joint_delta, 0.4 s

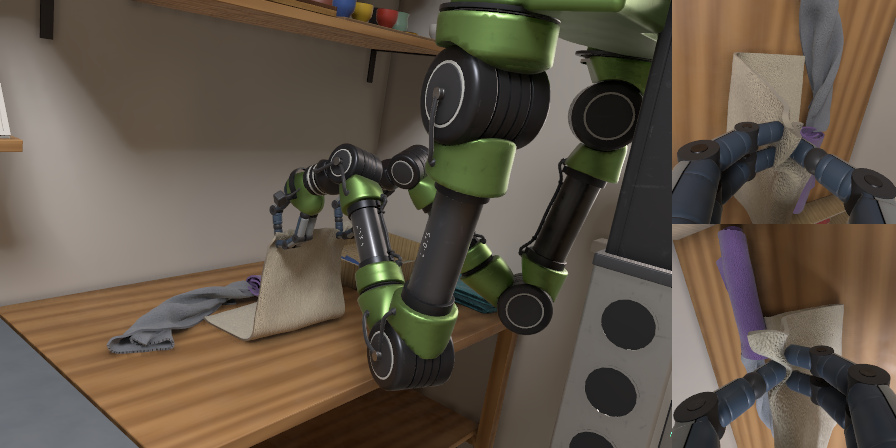R joints -25 4 133 -24 -76 -161, 535 -86 209, 42 0 -91, -91 3 -42, 0, tips 0 -7 142, 12 9 145, -12 8 144. L joints -24 4 134 -23 -76 -161, 535 93 210, 42 0 -91, 91 4 42, 1, tips 0 9 143, 12 -8 144, -12 -9 145. Torso joints 588. Base. Camera -295 906 533, 63 -74 -23, -73 -67 13

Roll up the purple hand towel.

R482443513498488527500t500518490i500485493m500486494 L481441512493491525499t500481489i500513494m500515493 B500500500
